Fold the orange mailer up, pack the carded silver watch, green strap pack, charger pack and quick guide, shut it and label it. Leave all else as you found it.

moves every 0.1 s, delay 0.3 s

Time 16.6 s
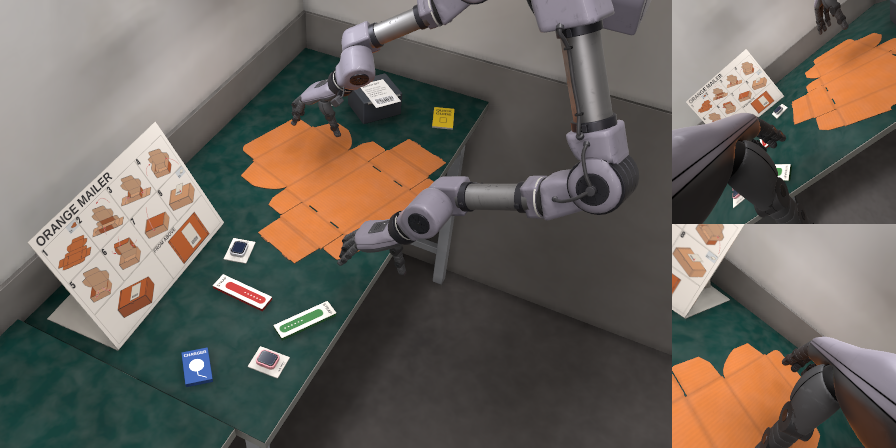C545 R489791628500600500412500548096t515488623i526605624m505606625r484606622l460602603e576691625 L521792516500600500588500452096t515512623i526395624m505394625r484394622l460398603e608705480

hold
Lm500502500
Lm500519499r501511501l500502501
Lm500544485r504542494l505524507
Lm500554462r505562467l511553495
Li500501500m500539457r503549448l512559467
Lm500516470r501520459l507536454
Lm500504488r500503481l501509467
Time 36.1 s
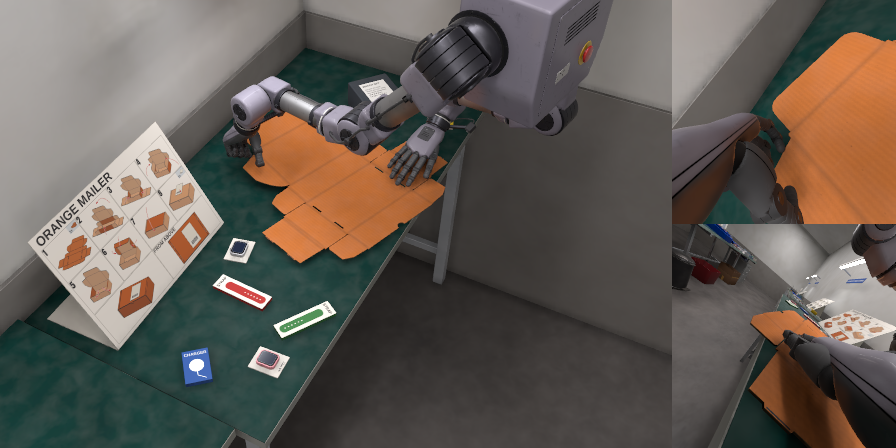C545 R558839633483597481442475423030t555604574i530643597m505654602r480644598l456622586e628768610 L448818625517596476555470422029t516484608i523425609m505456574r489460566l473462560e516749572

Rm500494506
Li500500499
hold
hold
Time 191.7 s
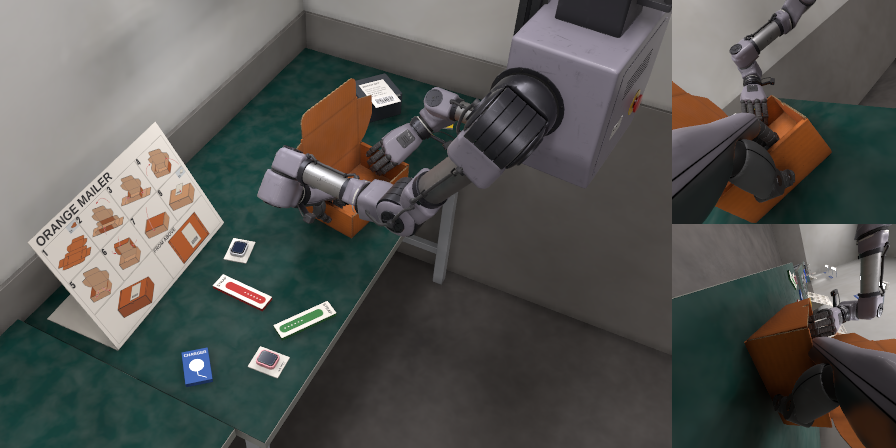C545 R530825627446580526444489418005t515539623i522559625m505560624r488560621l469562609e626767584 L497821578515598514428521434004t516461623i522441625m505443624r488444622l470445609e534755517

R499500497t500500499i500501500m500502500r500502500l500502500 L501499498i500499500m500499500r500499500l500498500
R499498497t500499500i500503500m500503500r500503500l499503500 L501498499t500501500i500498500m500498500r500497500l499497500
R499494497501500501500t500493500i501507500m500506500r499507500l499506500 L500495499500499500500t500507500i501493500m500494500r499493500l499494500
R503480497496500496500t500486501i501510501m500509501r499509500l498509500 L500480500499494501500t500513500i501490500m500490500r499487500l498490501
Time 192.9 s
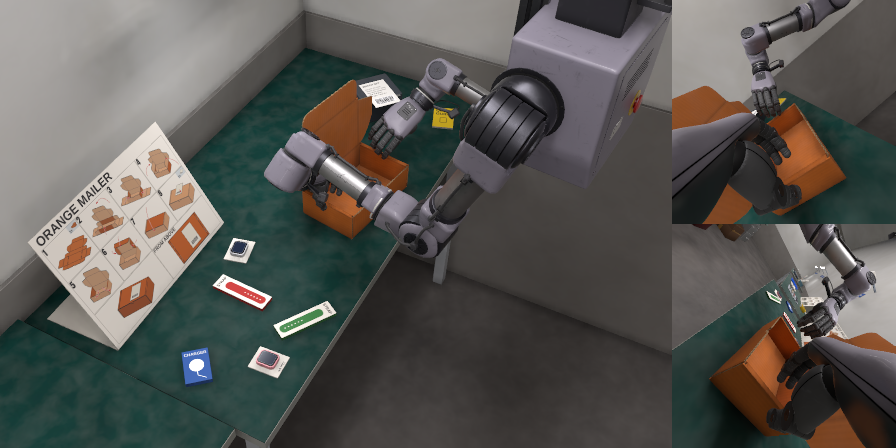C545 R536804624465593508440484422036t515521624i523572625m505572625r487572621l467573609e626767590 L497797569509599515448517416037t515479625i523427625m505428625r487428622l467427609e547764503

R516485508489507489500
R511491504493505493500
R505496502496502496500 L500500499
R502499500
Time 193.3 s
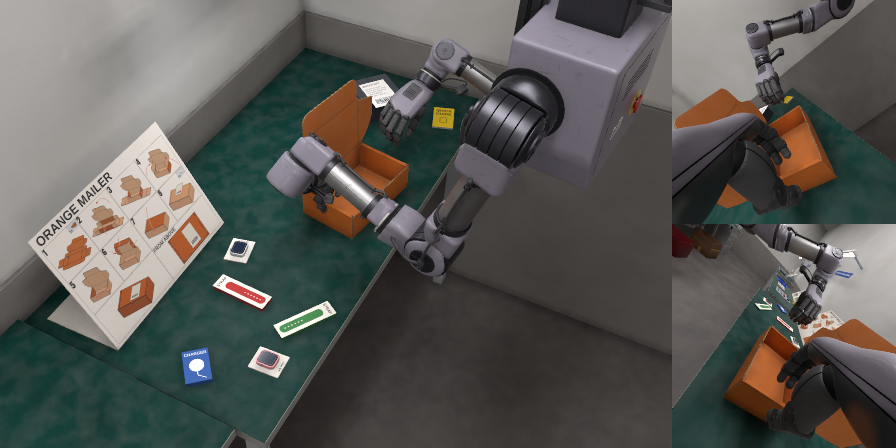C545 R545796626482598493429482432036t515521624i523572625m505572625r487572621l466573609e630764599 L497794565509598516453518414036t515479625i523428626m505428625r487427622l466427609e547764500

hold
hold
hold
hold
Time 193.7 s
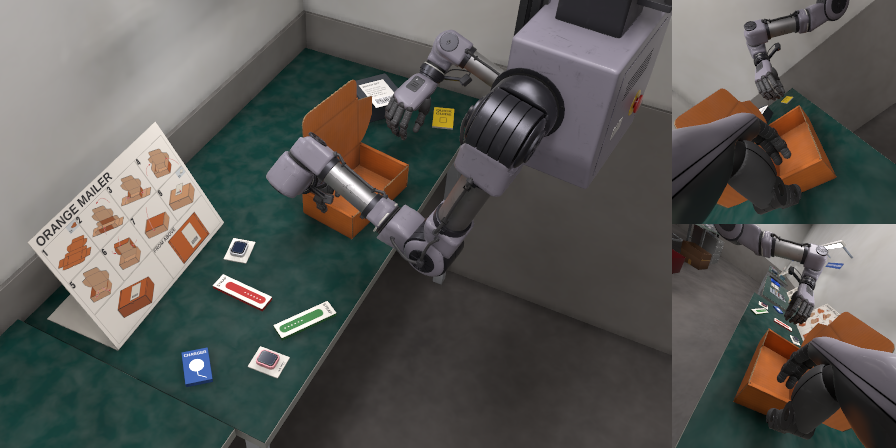C545 R547794627487598488426483435036t515521624i523572625m505572625r487572621l466573609e631764601 L497794565509598515453518414036t515478625i523428626m505428625r487427622l466427609e547764500

hold
R499500501
hold
hold
hold
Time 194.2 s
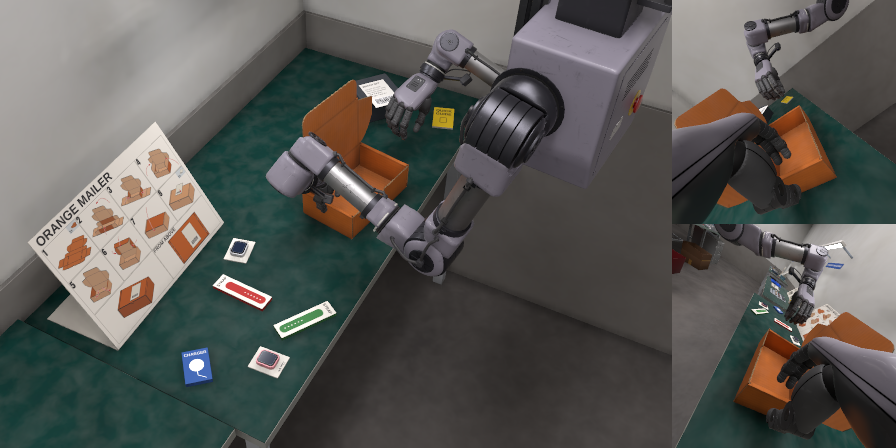C545 R547794627487599488426483435036t515521624i523572625m505572625r487572621l466573609e631764602 L497794565509598515453518414036t515478625i523428626m505428625r487427622l466427609e547764500

hold
Lt500504500i500495501m500498500r500501499
Lt499514502i501486502m500489502r501513493l501505499
Lt500524501i502475501m500478502r502527477l504522490
Lt500526498i502476498m500473500r502529458l507536469
Lt501519497i502484497m500478498r501516456l505526458
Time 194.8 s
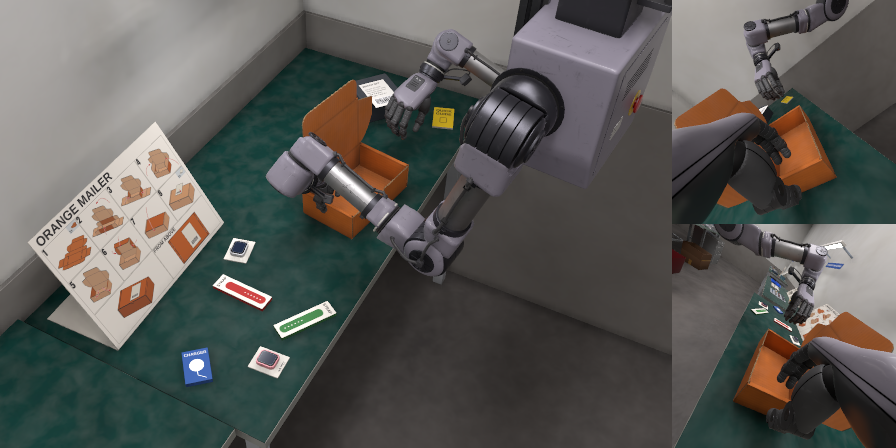C545 R547794627487599488426483435036t515521624i523572625m505572625r487572621l466573609e631764602 L497794565509598515453518414046t515484625i523422627m505424626r487432620l467428609e547764500

Li501492498r500505471l501510465
Lt500505499m500495499l500499482
Lr500500496l500500493
L499500500500499500500t500499501i500503501m500501500
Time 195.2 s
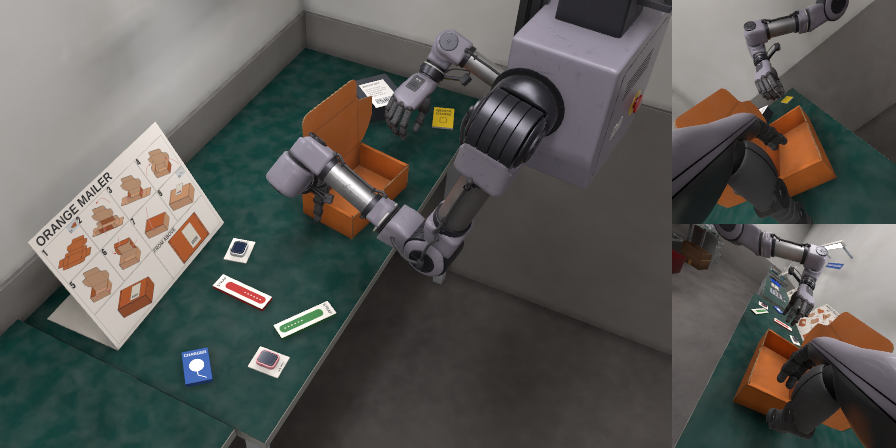C545 R547794627487599488426483435036t515521624i523572625m505572625r487572621l466573609e631764602 L497794565509598515453518414096t515511623i526398626m505395626r489460570l473463567e547764500

L497500498499492500500t500495502i499507501m500505500l500500499
L494499495498485500500t500492501i499510501m500508500
L492498494498482499500t500490501i499510500m500510500
L491498494499481499500t500489501i499510500m500511500
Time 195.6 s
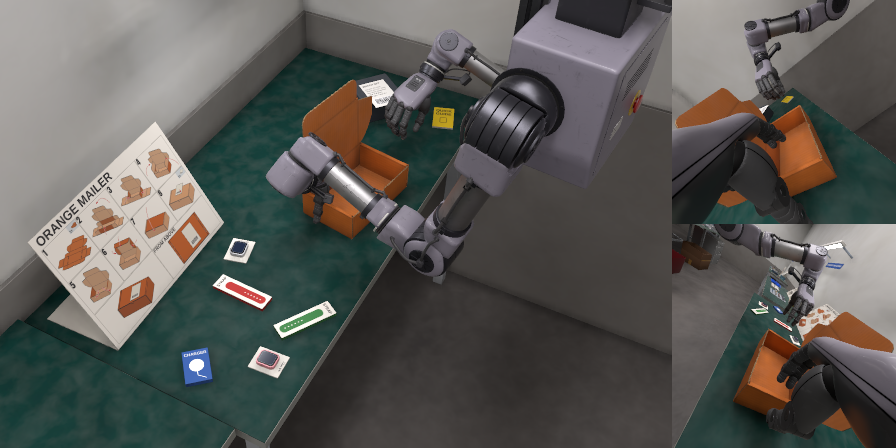C545 R547794627487598488426483435036t515521624i523572625m505572625r487572621l466573609e631764602 L496794565508598515457517412096t515510624i525399626m505396625r489460566l473463560e548765499

L491498495498481500500t500492500i499510500m500511500
L492498495498481500500i500503500m500511500
L492499495498482499500t500498498i500503500m500505500
L491500495498481499500i500503500m500503500
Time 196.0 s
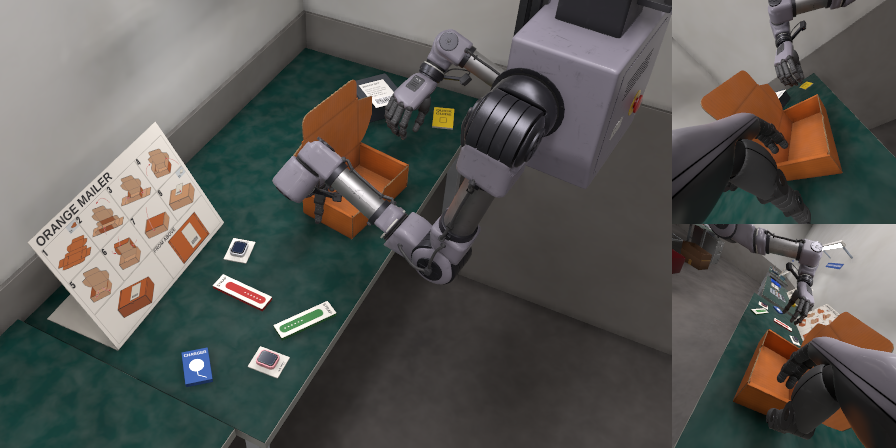C545 R547794627487598488426483435036t515521624i523572625m505572625r487572621l466573609e631764602 L492793562505599514486514402069t515496626i524414626m505411625r489460566l473462560e552766495

L490500495498481500500t500495500
L490500496498481500500t499495500
L488501496498481500500t500494500i500501499m500503499
L486502497498481500500t500499500i500500499m500501500
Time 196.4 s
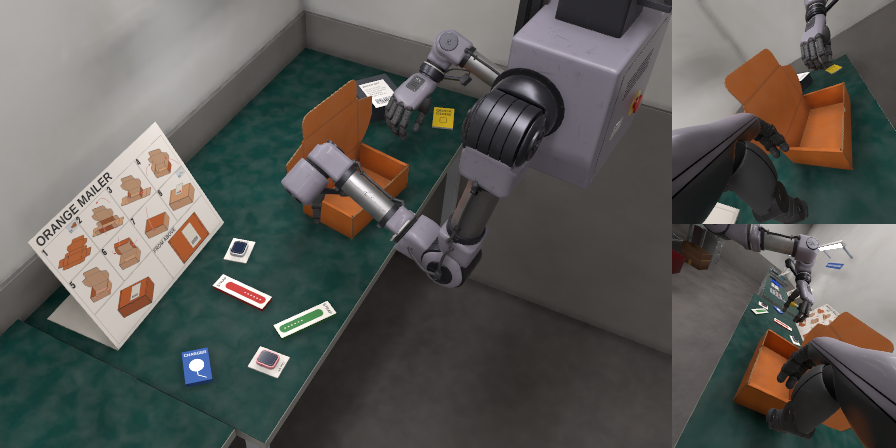C545 R547794627487598488426483435036t515521624i523572625m505572625r487572621l466573609e631764602 L488793560503599513510512401063t516494624i524416626m505416626r489460566l473462560e556767495

L484504497498482500500t500499500i500499500
L482506498498481499500
L480508498498481499500
L478510499498482500500
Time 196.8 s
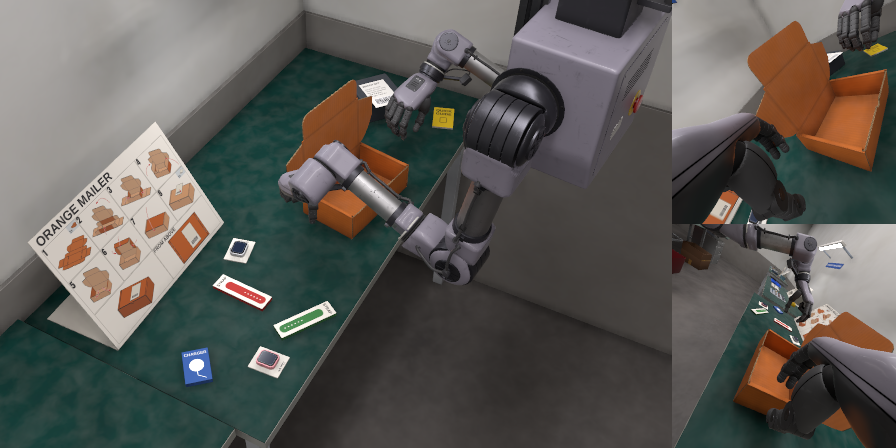C545 R547794627487599488426483435036t515521624i523572625m505572625r487572621l466573609e631764602 L483794558501599510537509407058t515490624i524417625m505417625r489460566l473462560e559767497

L476512500498482500500
L474514500498481500500
L472515501498481500500
L471516501497481500500
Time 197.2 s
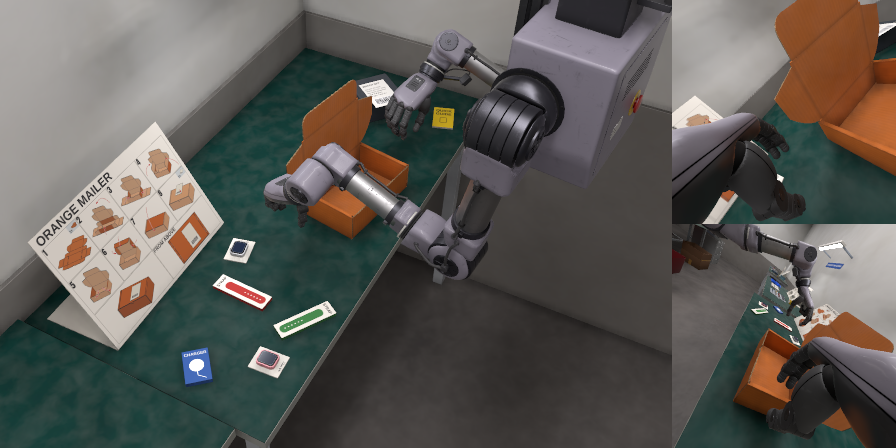C545 R547794627487599488426483435036t515521624i523572625m505572625r487572621l466573609e631764602 L472799558500600507563506423058t515490624i524416625m505417625r489460566l473462560e558766500

L470516501497481500500
L470516501498481500500
L470517500498481500500
L470516500498481500500
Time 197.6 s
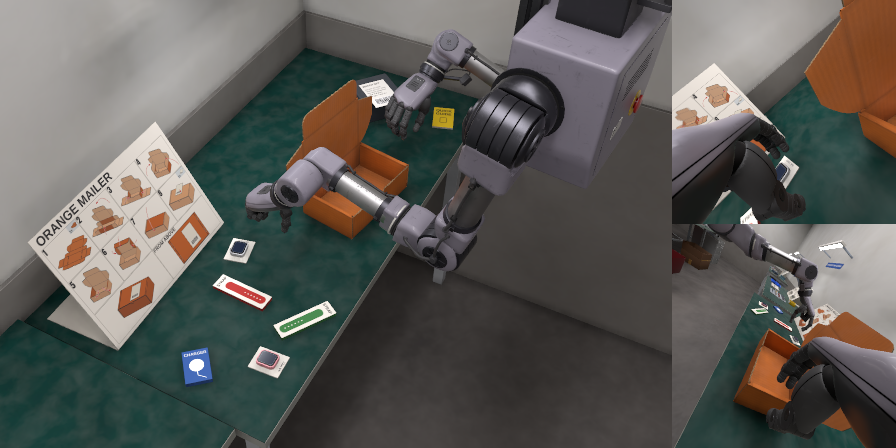C545 R547794627487599489426483435036t515521624i523572625m505572625r487572621l466573609e631764602 L461805558499600504580503440058t515490624i524416625m505417625r489460566l473462560e552764505

L472515501498482500500
L474514501498483500500
L483509501498489500500
L492505500499495500500
